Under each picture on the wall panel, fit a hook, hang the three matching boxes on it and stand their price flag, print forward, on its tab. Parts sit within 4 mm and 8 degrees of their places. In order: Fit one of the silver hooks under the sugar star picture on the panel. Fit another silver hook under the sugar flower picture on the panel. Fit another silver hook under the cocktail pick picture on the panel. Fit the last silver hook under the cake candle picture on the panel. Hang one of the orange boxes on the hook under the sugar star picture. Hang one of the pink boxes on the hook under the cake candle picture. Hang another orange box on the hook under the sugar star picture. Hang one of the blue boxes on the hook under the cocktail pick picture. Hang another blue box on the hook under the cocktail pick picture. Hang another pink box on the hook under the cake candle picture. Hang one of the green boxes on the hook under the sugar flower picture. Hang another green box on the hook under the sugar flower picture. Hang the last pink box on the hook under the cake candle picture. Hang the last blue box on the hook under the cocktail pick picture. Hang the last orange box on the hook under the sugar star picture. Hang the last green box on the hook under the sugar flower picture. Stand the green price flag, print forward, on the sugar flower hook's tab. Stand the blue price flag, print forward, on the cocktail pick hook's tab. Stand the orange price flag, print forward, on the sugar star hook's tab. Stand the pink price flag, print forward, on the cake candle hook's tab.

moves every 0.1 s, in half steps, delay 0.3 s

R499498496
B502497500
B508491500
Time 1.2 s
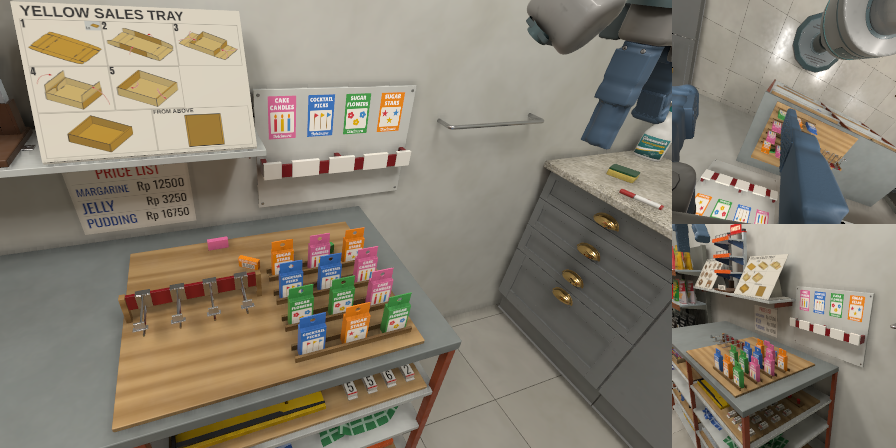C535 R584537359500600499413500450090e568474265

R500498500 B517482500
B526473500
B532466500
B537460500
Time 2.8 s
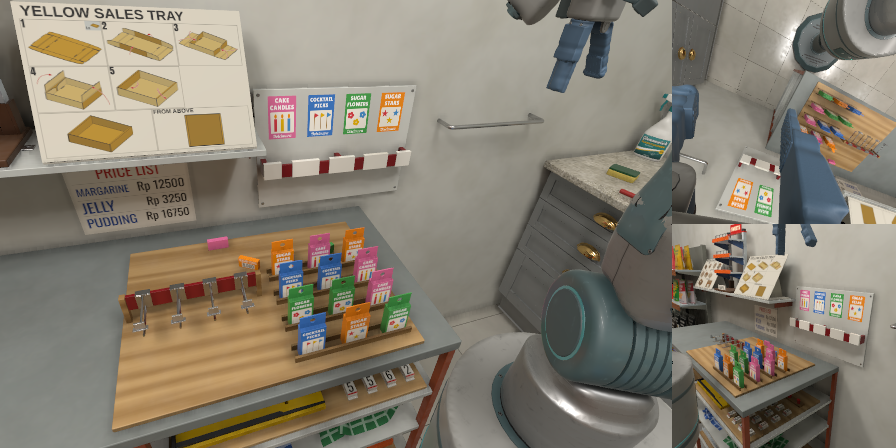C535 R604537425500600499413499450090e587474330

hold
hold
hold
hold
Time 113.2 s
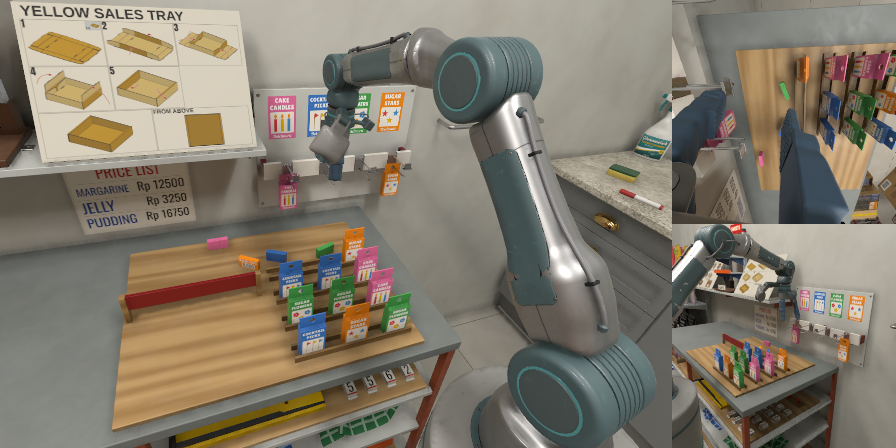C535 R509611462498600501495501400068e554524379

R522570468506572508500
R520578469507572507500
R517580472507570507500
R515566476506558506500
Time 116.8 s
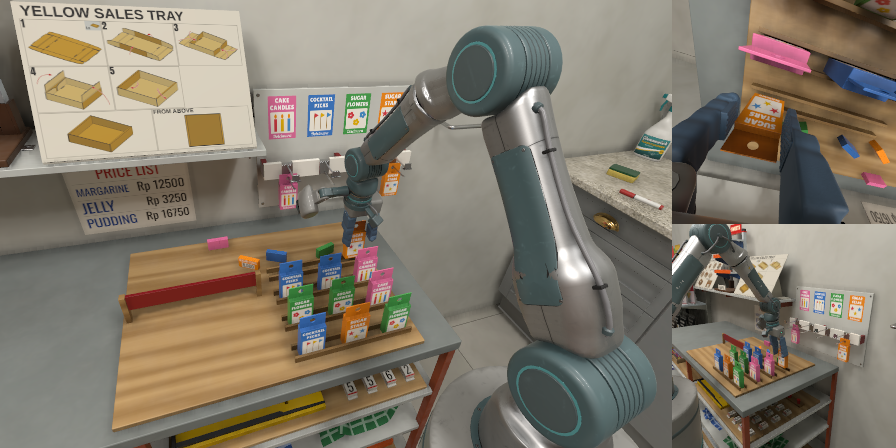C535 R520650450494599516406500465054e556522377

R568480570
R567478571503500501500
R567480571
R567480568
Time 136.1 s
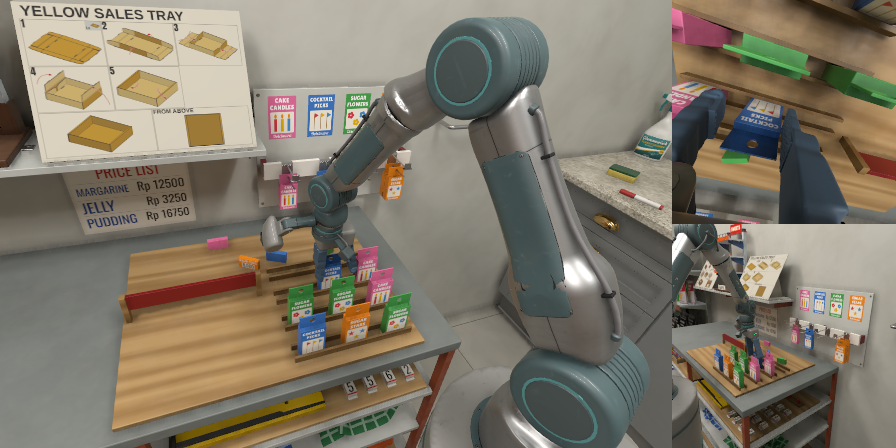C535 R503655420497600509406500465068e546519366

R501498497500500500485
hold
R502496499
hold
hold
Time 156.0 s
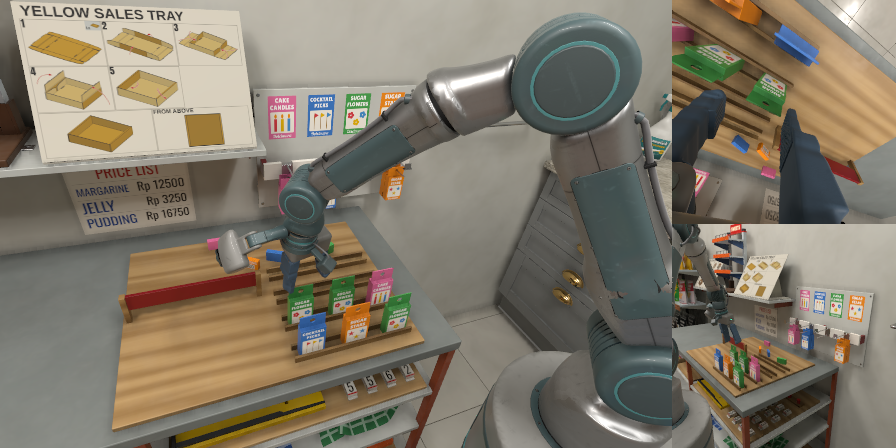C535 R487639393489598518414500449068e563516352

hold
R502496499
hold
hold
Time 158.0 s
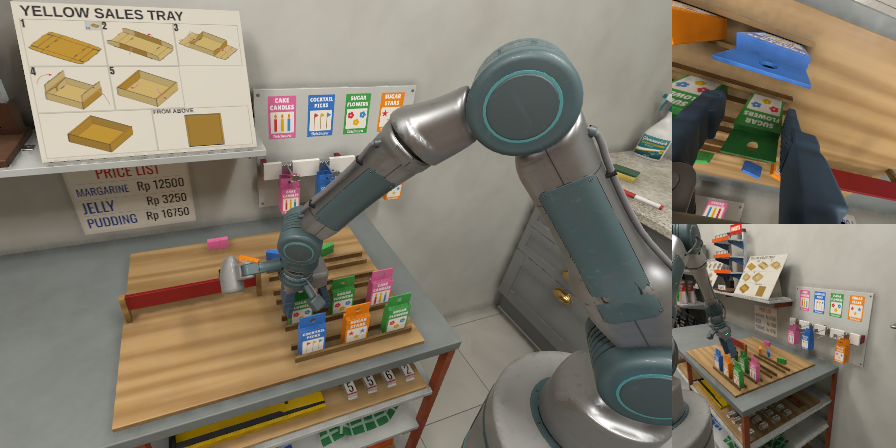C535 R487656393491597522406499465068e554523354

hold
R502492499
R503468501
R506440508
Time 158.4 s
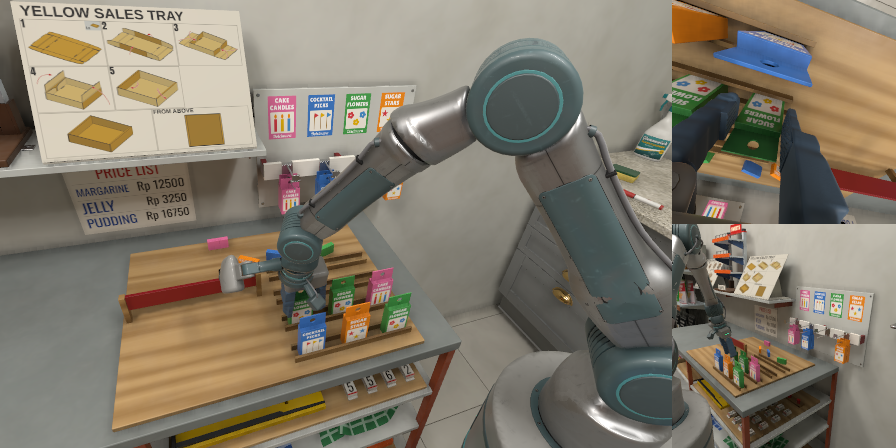C535 R487656393491597522406500465054e554523354

R515426533
R525432563
R538456585
R548478593
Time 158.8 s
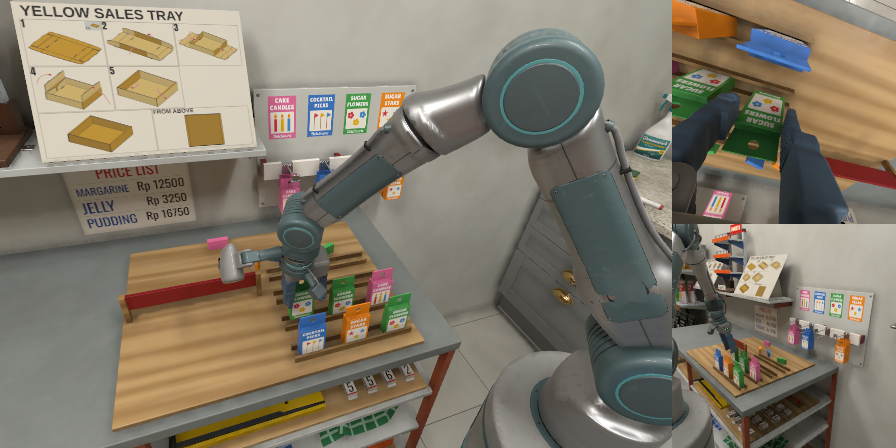C535 R488648394491597522406499465054e557520353

R554490594
R555492593
R556494595
R556494595
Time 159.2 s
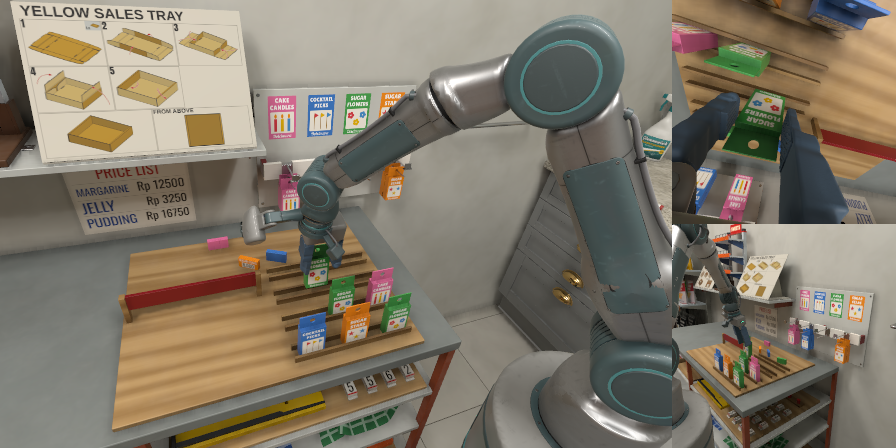C535 R495640410491597521406499465054e565517359

R556494595
R556494595504502499500
R556494595
R555492593
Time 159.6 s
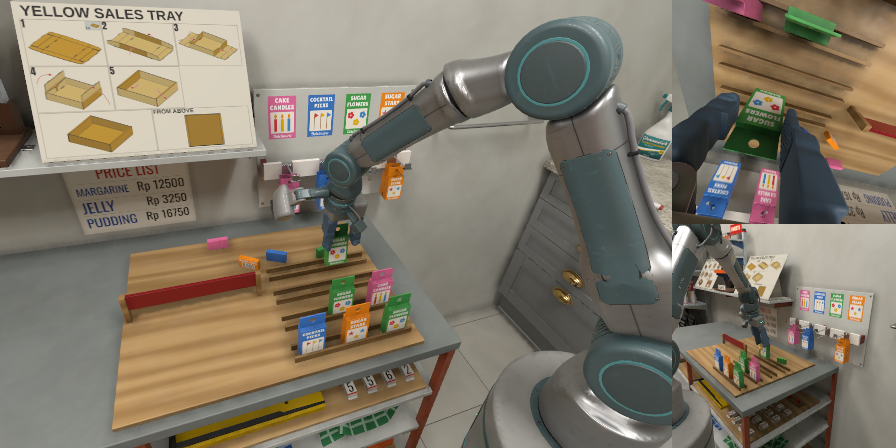C535 R508639433491597521406499465054e570517368

R555494596
R553494597
R549494597
R543494596
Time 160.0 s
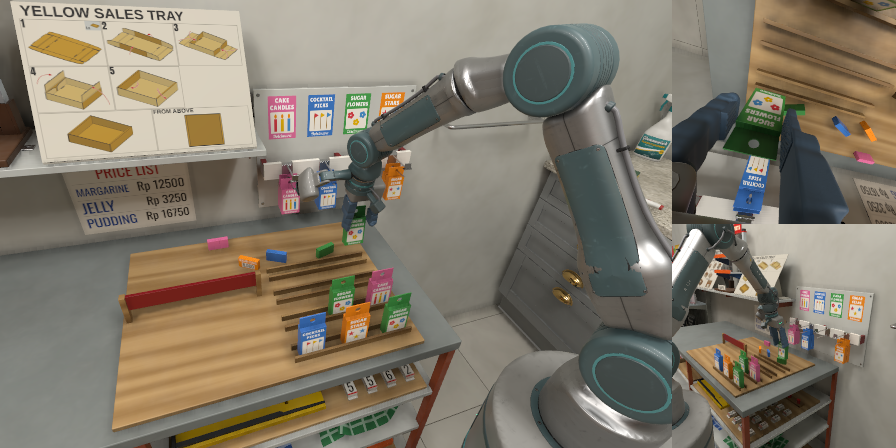C535 R520638454491597522406499465054e575520377

R536494594
R529494586
R513494563
R500494539
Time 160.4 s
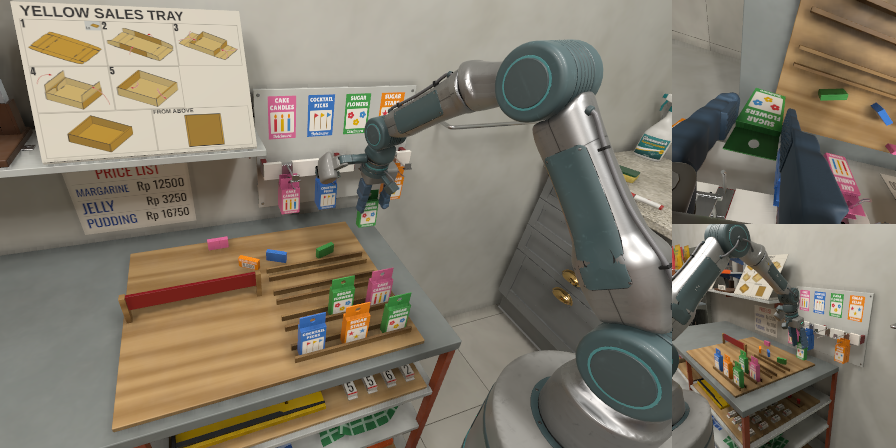C535 R530638475491597522406499465054e578526388

R496494515
hold
hold
hold
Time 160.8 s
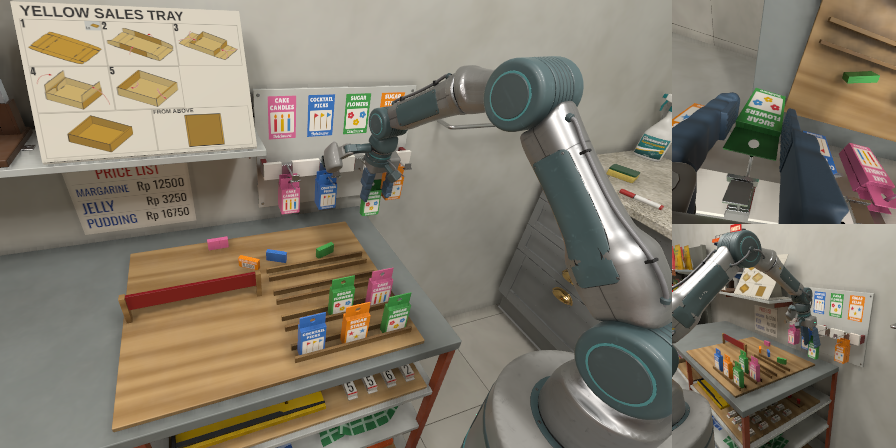C535 R532637487491597522406499465054e579533397

hold
R499498498
hold
hold
hold
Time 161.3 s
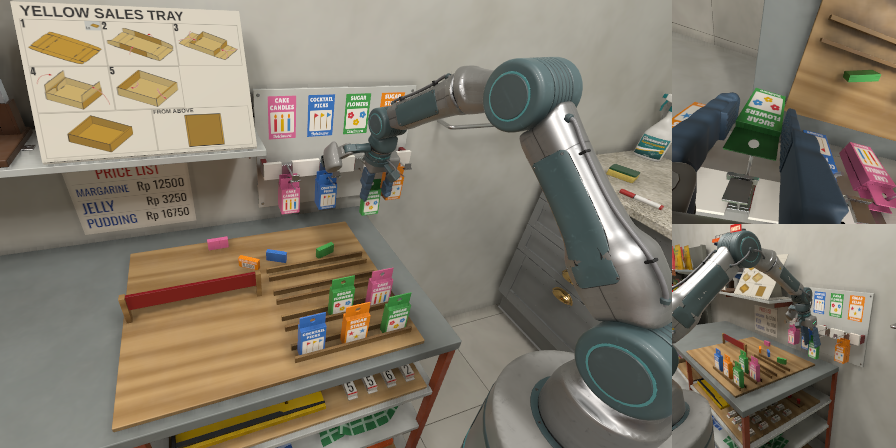C535 R532637488491597523406500465054e579533397

R501496497
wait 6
R495496518504498502500
R488496537508496504500
R483498550
R479498555503500501500
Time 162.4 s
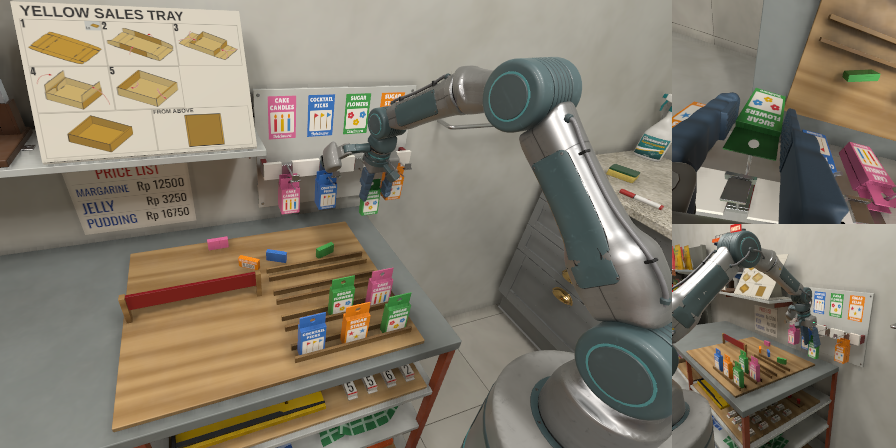C535 R532637488491597523406500465054e578533397

R476498562
R477496559
R482498546
R489502527
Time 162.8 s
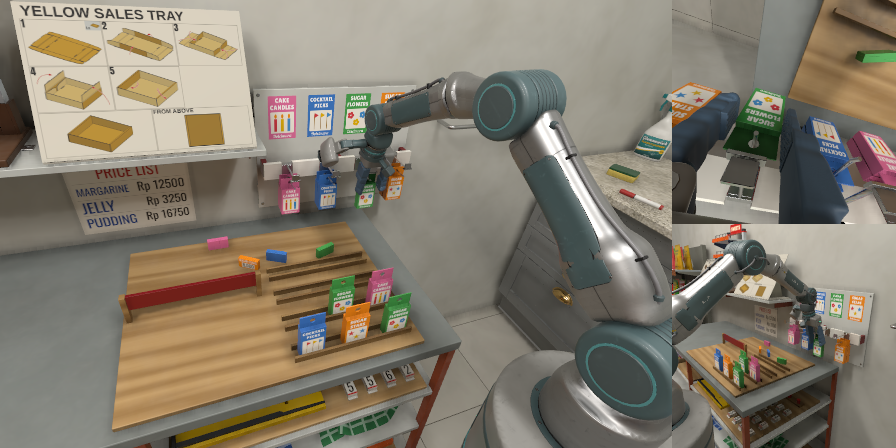C535 R528637498489596526407499464054e576540402

R496500512
hold
hold
hold
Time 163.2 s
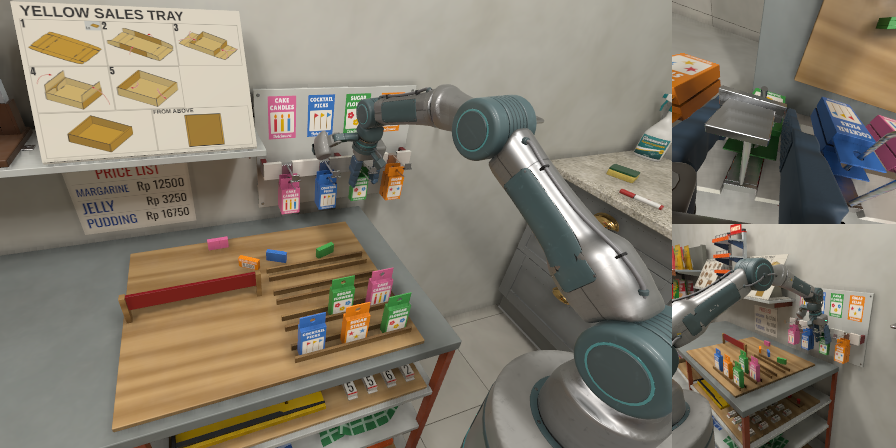C535 R524638508490596526407499464054e574551409

R501498497500500500510
hold
hold
hold
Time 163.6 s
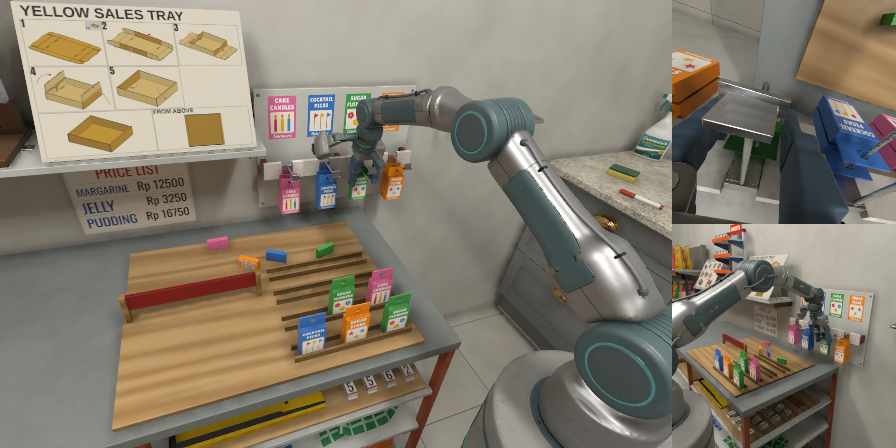C535 R524638509489596526407499464054e573552409

R505492482
R513486458
R521482431500500500504
R528488409497500499500
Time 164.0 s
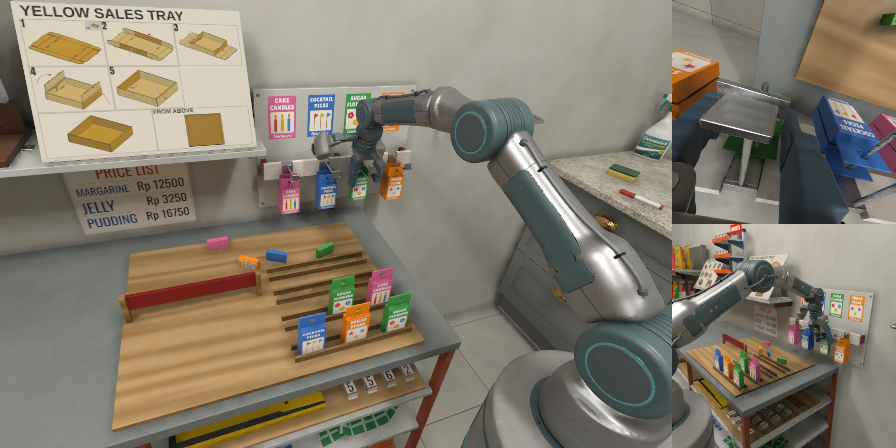C535 R524638509489596526407499464064e573552409

R529494396496500498500
R525498394495500496500
R512500393493500497500
R496500394493500497500
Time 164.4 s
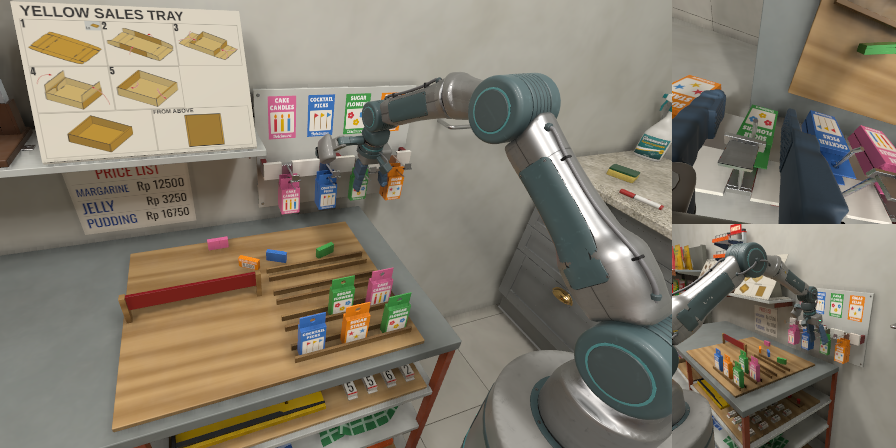C535 R528636496489596526407499464068e577538400

R484500393
R476500393494500499500
R475500394494502499500
R476500396494502499500
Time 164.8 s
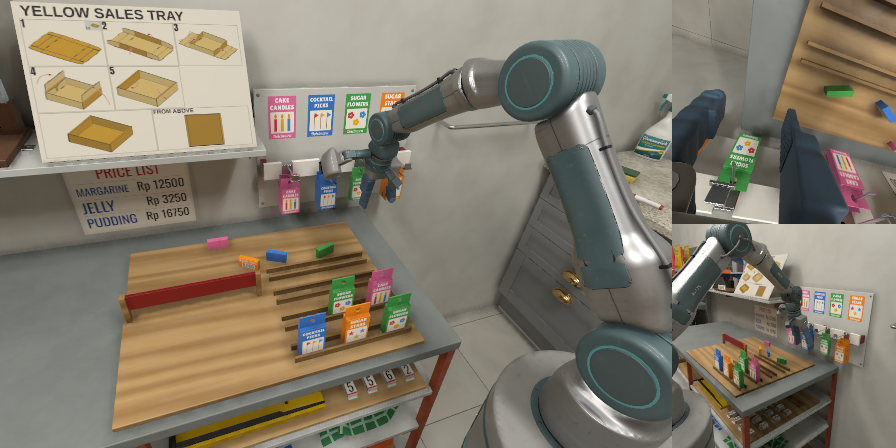C535 R531636476491597523407499464068e579525388

R475498394494500499500
R476498396
R474500397496500498500
R473500395494500499500
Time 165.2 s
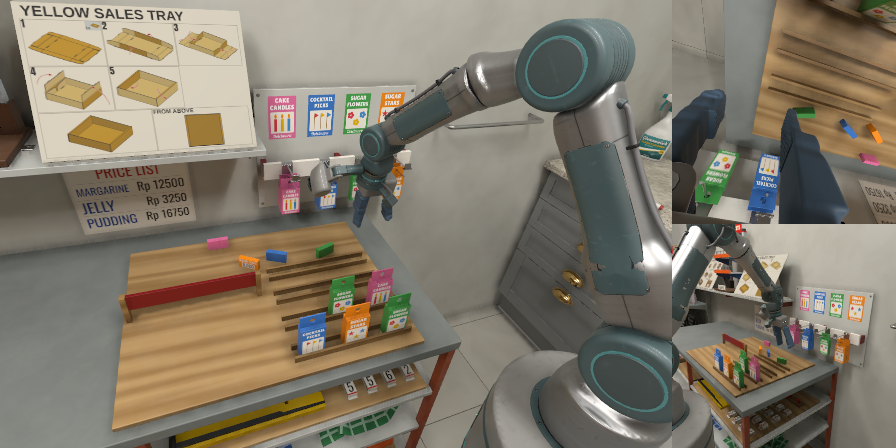C535 R525636450492598520406500465068e578517376

R473500395494500499500
R476500396494500499500
R474506400492500498500
R472510408489500498500
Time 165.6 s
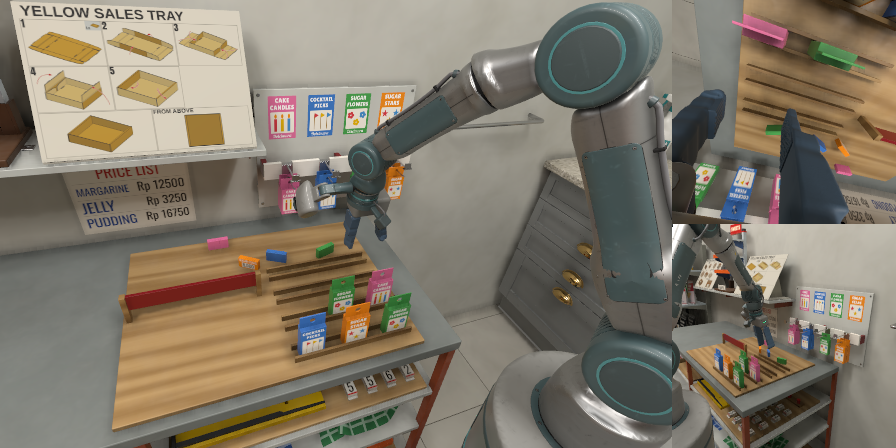C535 R519637428493598518406500465068e577513365

R477512426491502497500
R484510451493502497500
R491504472494500499500
hold
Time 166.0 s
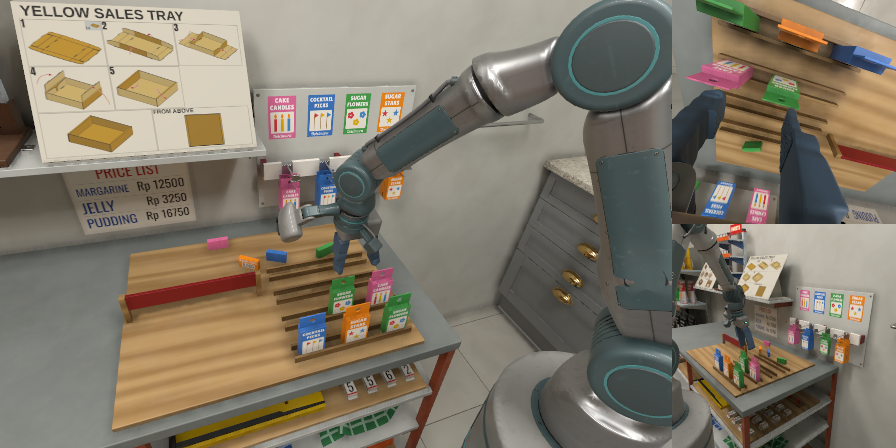C535 R513638406495599514406500465068e575511357

hold
hold
R502498499
hold
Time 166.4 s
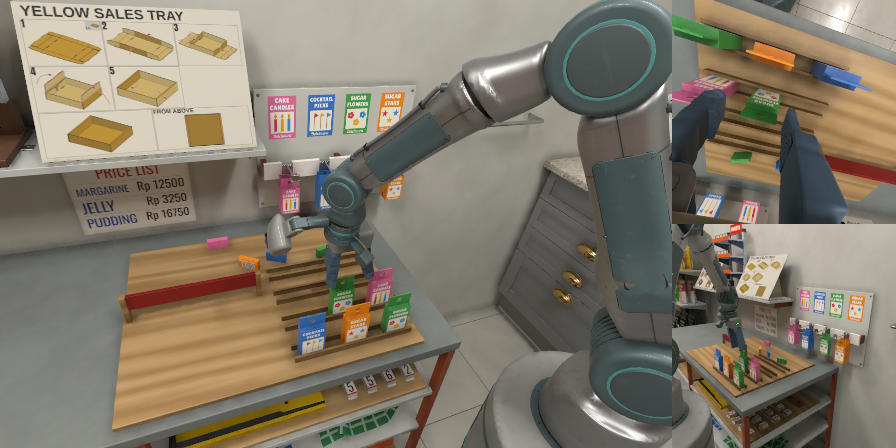C535 R510640399497599510406500466068e573512355

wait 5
R506496501
hold
hold
hold
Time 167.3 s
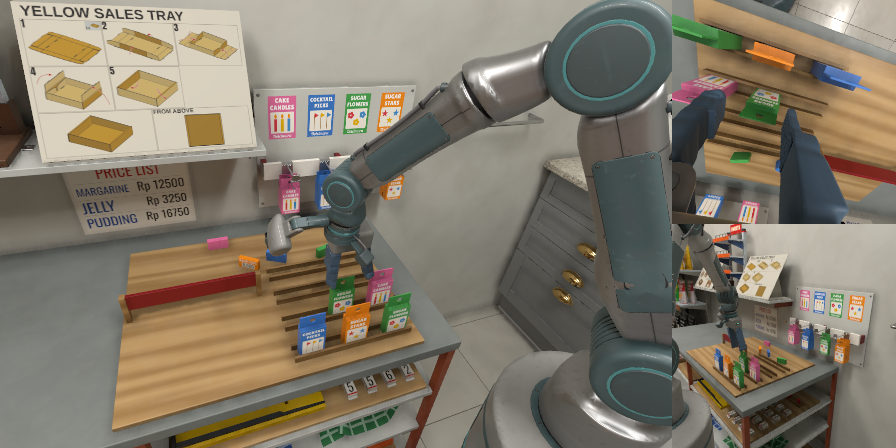C535 R510640399496599510406500466068e573512356

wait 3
R503520501
R501544502
R501556504
R502556503
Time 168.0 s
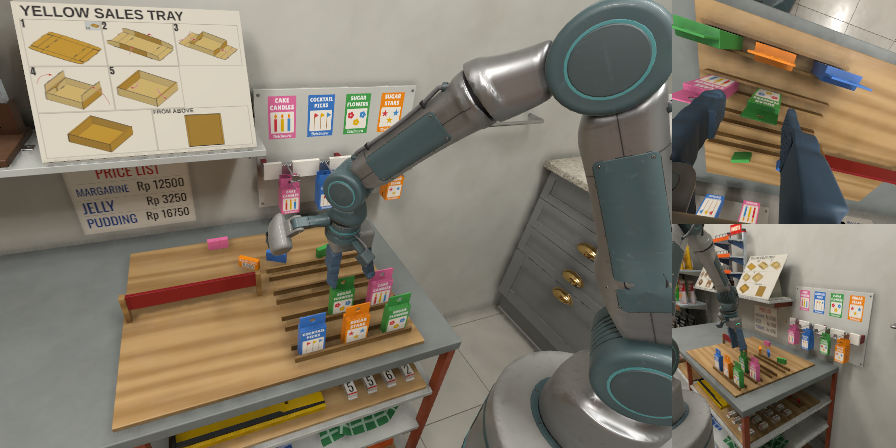C535 R510640400496599510406500466068e573511356

R507546503
R508530502
R508514502
R506506501
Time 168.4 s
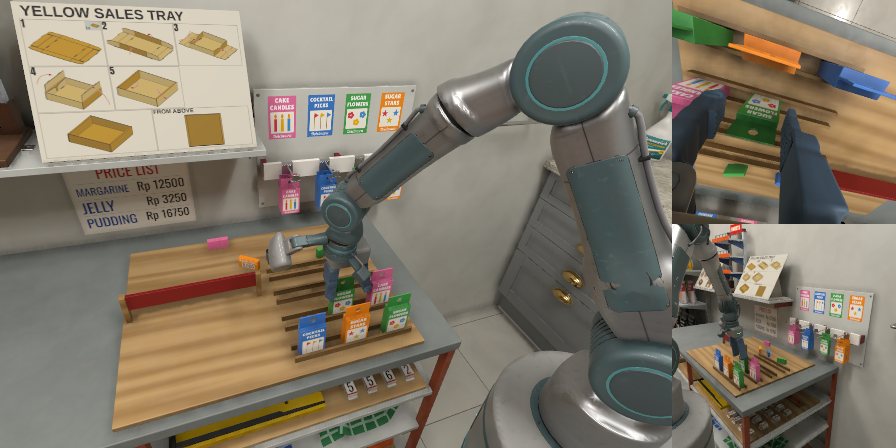C535 R510652400497599510406500466068e567516360

R503502501
hold
hold
R502496499498498501485
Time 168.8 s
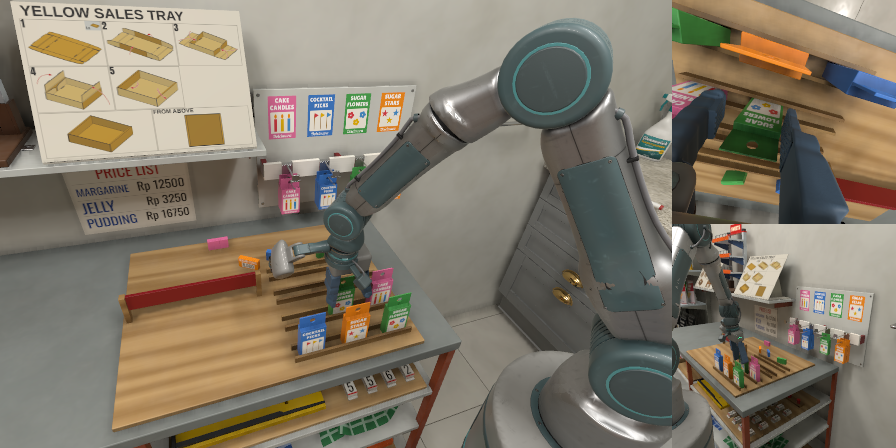C535 R511656401496599510406500466068e565518362

hold
R503496501500500500500
hold
R502494499
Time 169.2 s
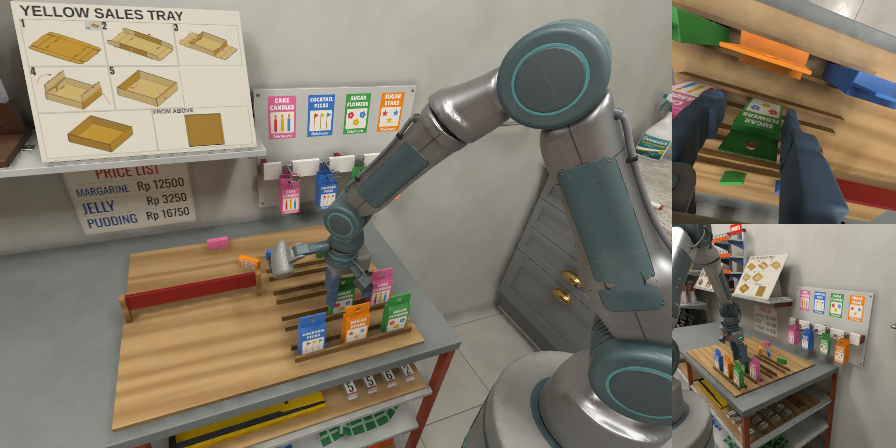C535 R511656401496599509406500465068e565518362

R503470501
R504444507
R507434536
R511442567
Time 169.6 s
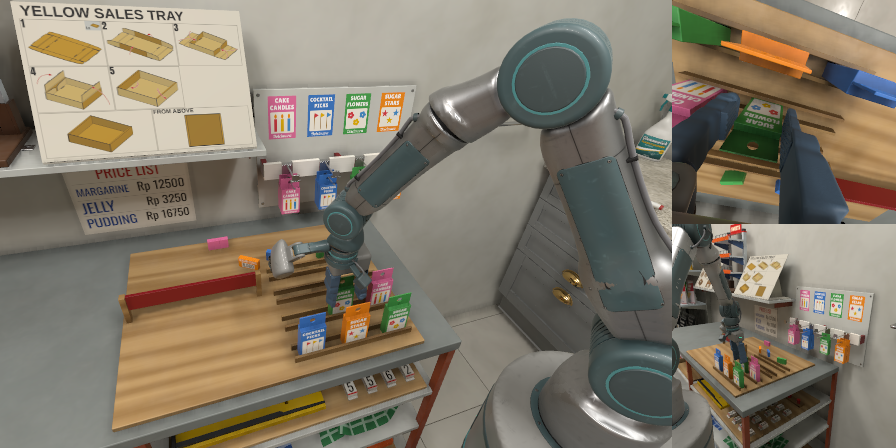C535 R511655401496600509406500465054e565518362

R520462588
R529478594
R534486598
R534488598
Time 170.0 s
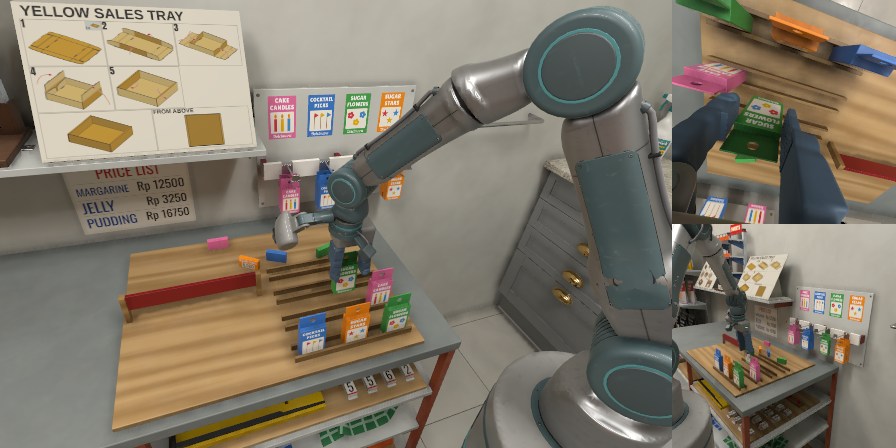C535 R512643411496599509406499465054e571514362

R536490596
R534490598
R532490599
R531490600503500501500
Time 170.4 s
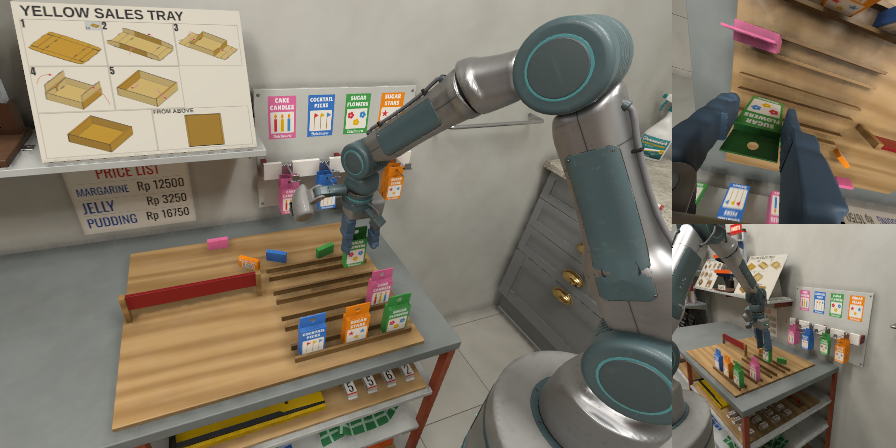C535 R518641429496600509406499465054e574517371

R530492598
R528492599
R528492599
R527492598
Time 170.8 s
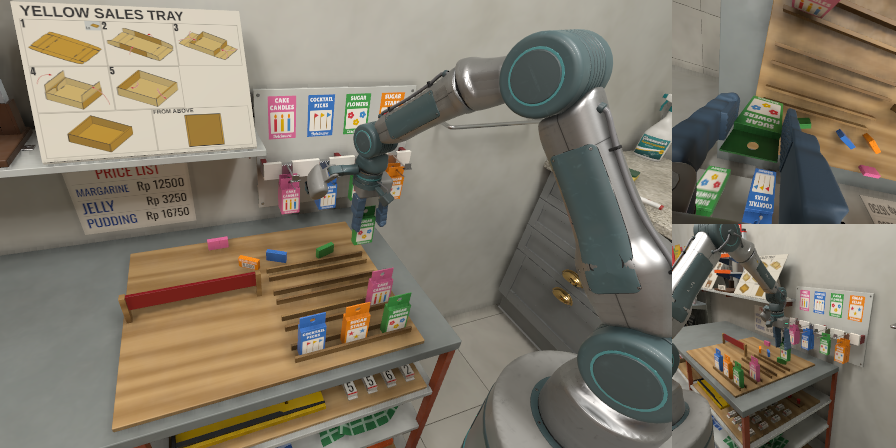C535 R526639454496600509406499465054e576522381

R522492591
R515492584503500501500
R504492560
R496494534
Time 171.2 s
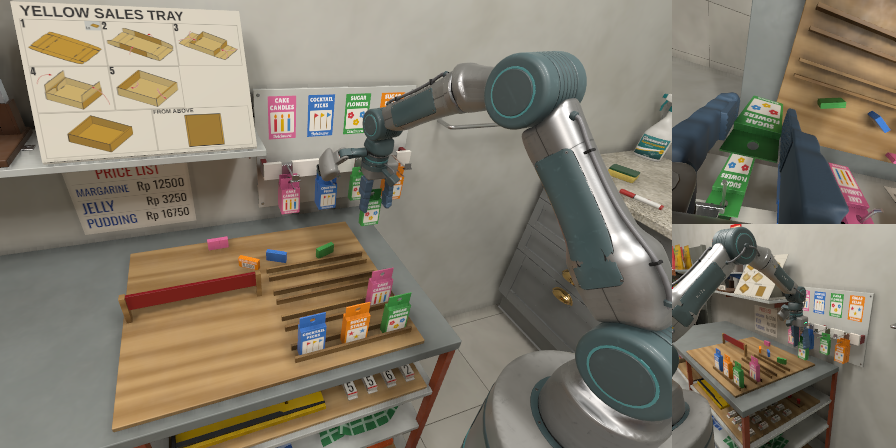C535 R531638473496600509406499465054e577530393

R494494513
hold
hold
hold
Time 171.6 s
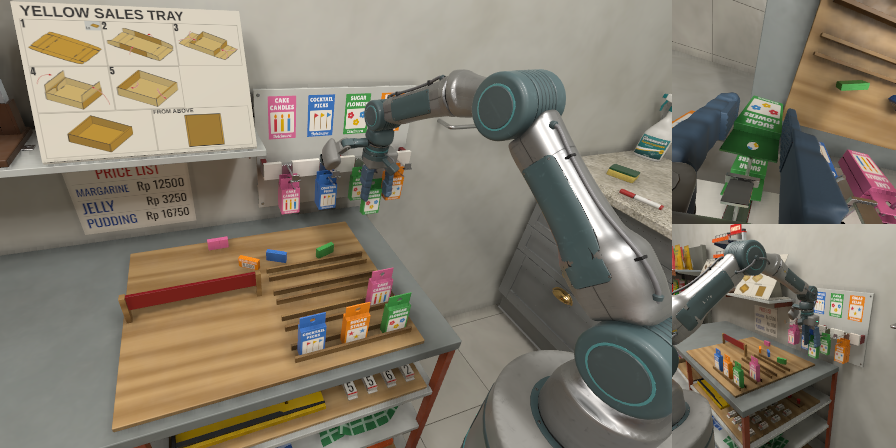C535 R532637487496599509406499465054e577538401

R501498497
hold
R499498496
hold
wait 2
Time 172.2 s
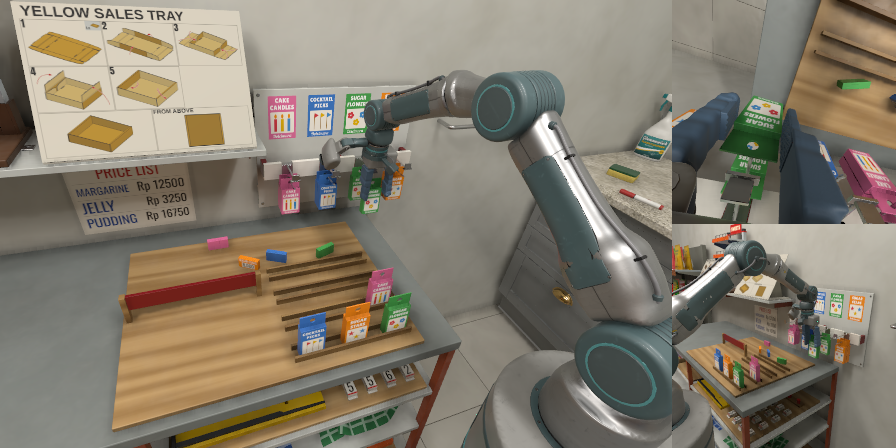C535 R532637487496599510406499465054e577539401

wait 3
R494498513502498499500
R490498528503498501500
R486502536
R486502541
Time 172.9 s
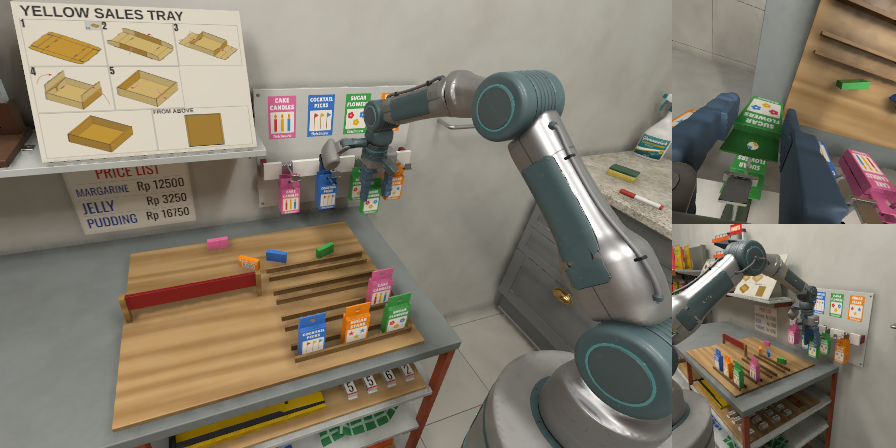C535 R532637487496599510406499465054e577539401

R484500544
R483498543
R488500532
R493502519
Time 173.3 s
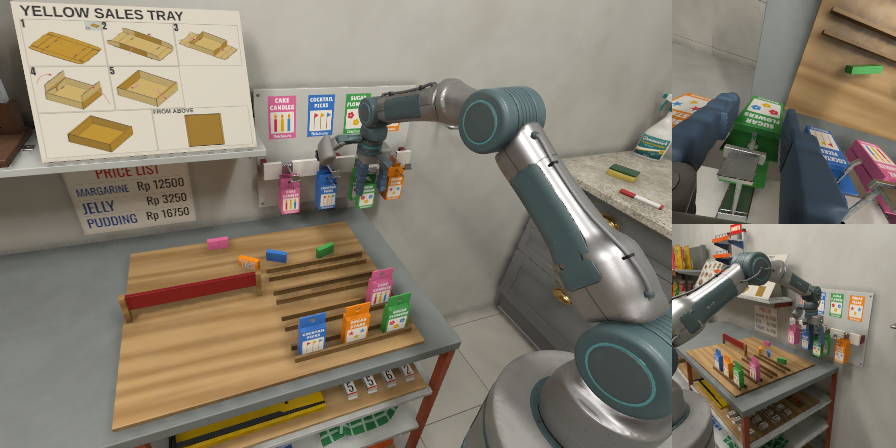C535 R529638496495599511407500464054e575546406

hold
R500500500
hold
R501498497
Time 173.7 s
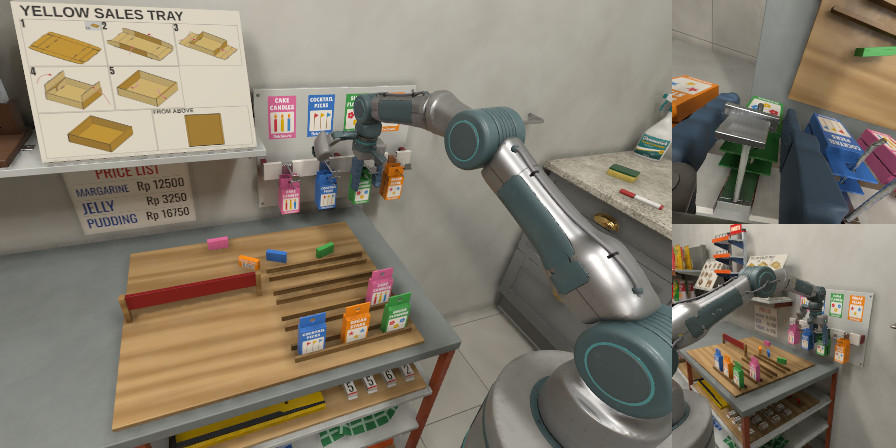C535 R526638503495599511407499464054e572557412

R501496497500500500510
hold
hold
R502498496
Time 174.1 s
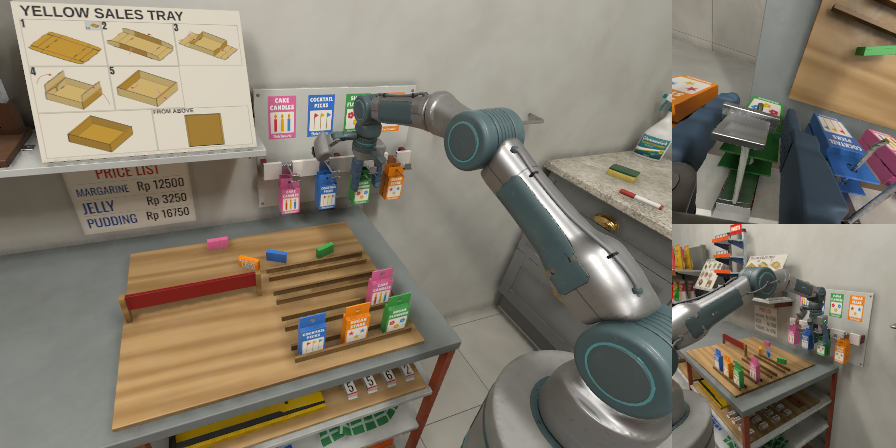C535 R526639503495599511407499464054e572557412

R504496492
R510490472
R516482446500494500504
R527482422497474499500
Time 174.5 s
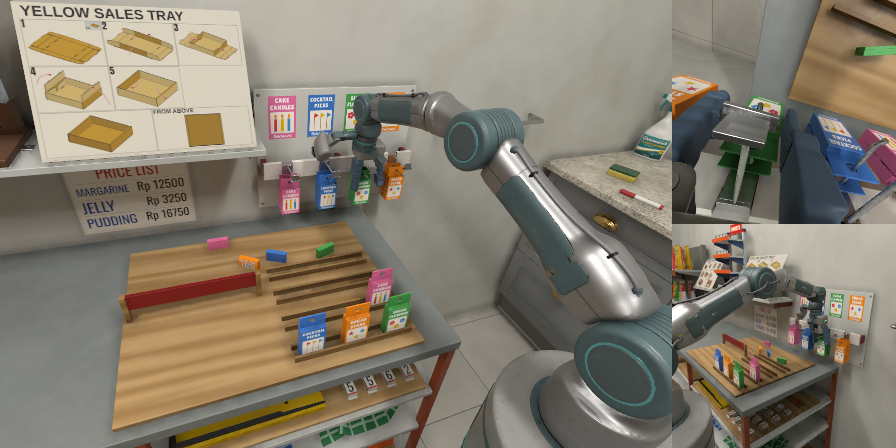C535 R526639503495599511407499464064e572557412

R535488409496450498500
R539494407495436496500
R536494411494430494500
R532496418494428494500
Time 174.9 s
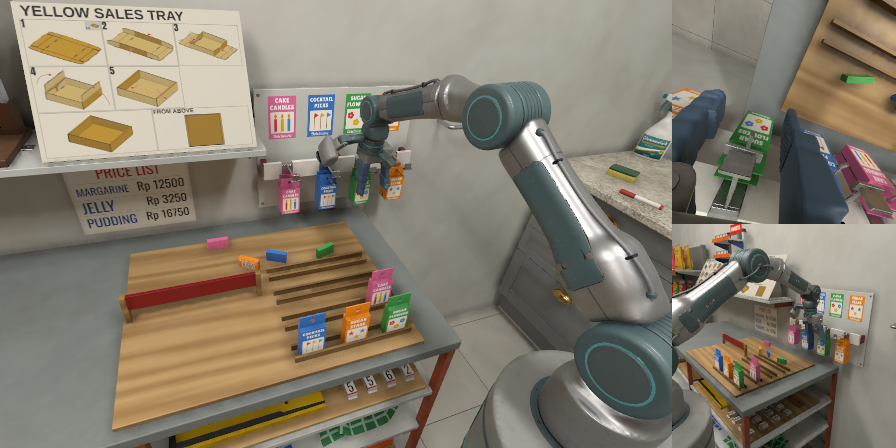C535 R530636490494599509412499452068e575544405

R526498424496426493500
R521500428496426491500
R519500432496428491500
R519500434497428492500
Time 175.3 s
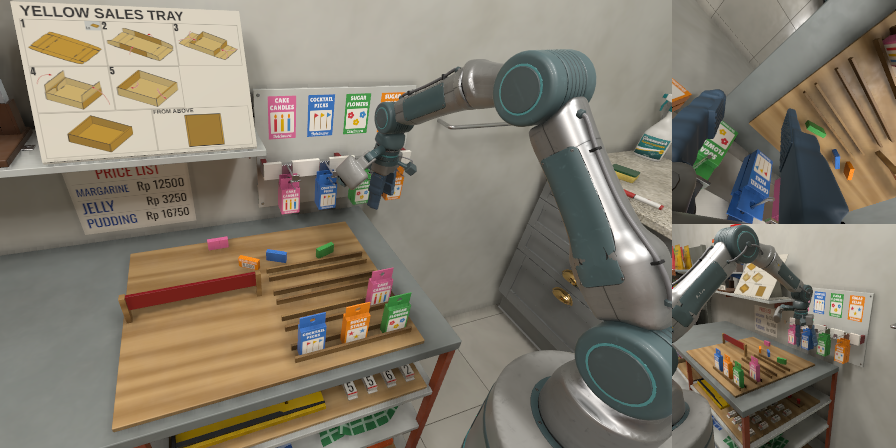C535 R538636472494600503448500414068e581530395

R518502437499428491500
R516502438500428493500
R515502439500428493500
R514500442503428493500
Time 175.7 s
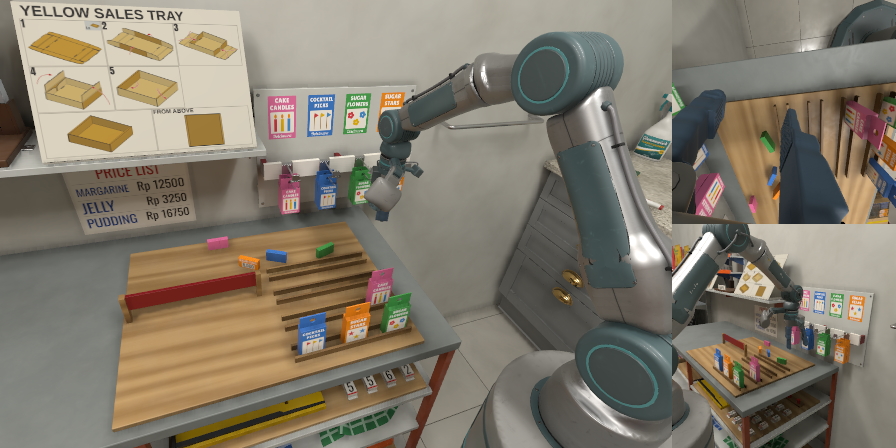C535 R542636457499600500501500400068e583523387

R513502443503428493500
R513502443504428492500
R513502443506428494500
R510502443505428497500
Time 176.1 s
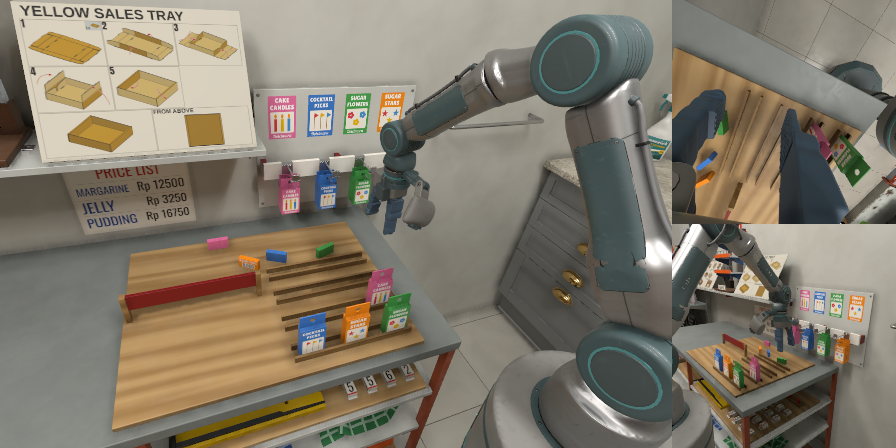C535 R544637445503600503553501415068e584517379

R511502444505428497500
R511504444507428496500
R510504443508428497500
R508502444506428498500
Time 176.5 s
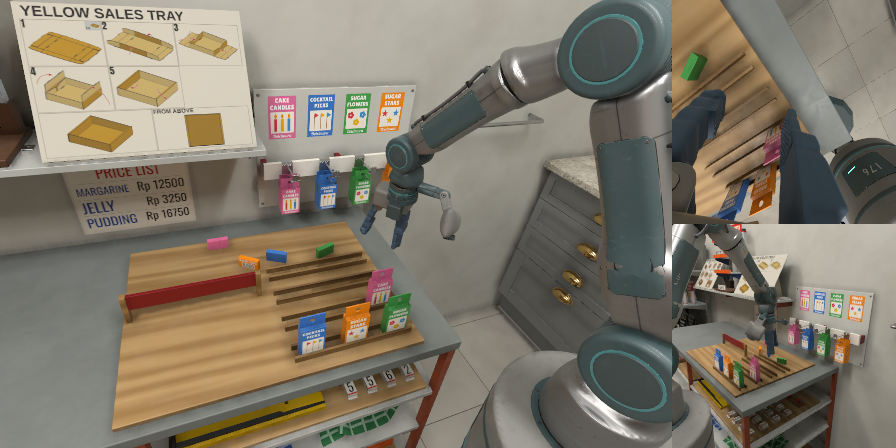C535 R547638433504600509590501456068e586511370

R508502447504430499500
R506502455506444501500
R505500465504460502500
R504500481501478502500
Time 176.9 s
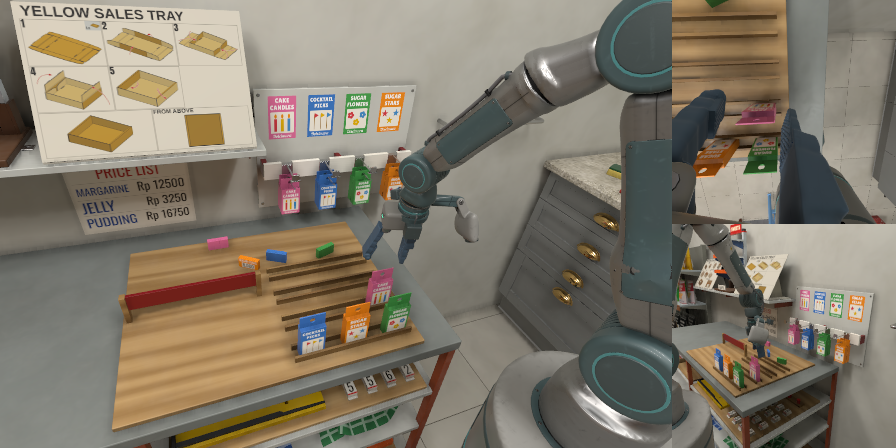C535 R548639421499599515600500509068e590507361

R503498493500492500500
hold
hold
hold
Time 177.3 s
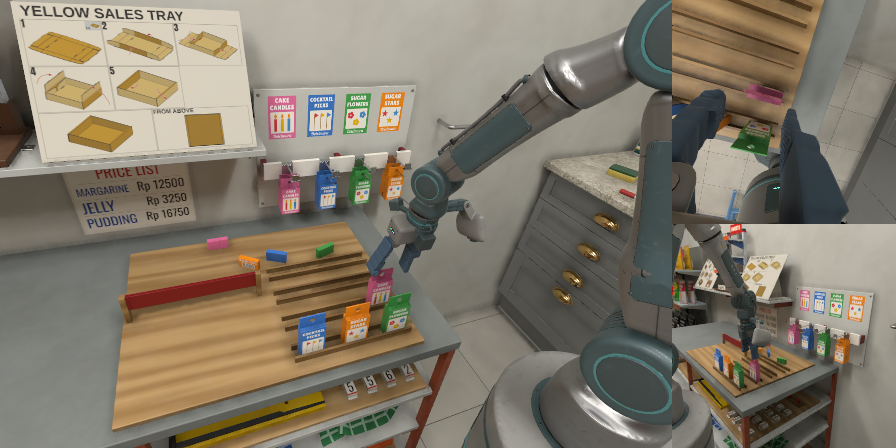C535 R549640415493598517594500535068e593505356

hold
R503498501
hold
hold
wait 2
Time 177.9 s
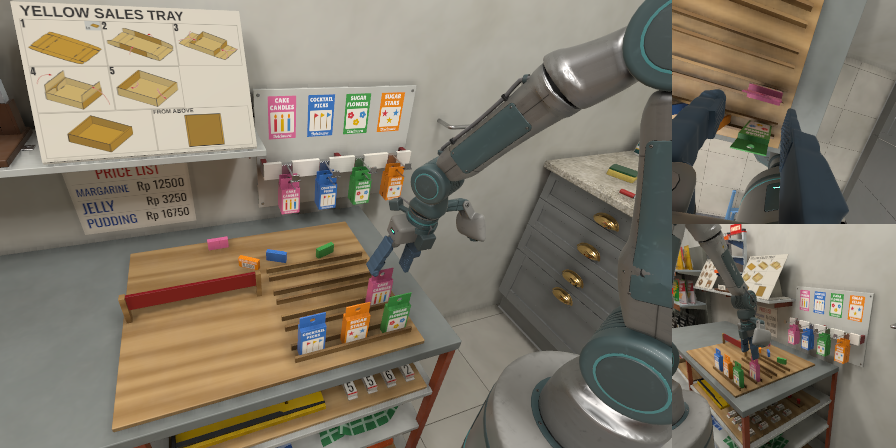C535 R549640415494598516594500535068e593505356

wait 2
R498520501
R496542501
R494556502
R494556502
R494546499
R496530498
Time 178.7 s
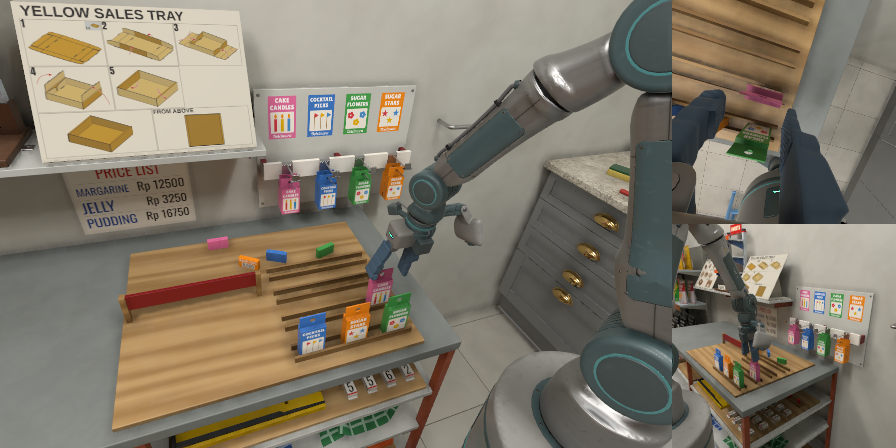C535 R548644416494598516594500535068e590506359

R498516497
R501506497
hold
R502498499
